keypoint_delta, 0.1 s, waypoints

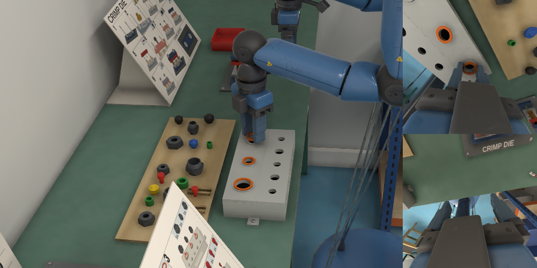R 175 727 1461, 0 100 0, 21 0 98, 94. L 56 795 1179, 0 100 0, -55 0 83, 34. Base. Camera 857, -5 55 83, 100 8 0

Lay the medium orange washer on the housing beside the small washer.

R500501500 L499508500504500497498499504 B500500500
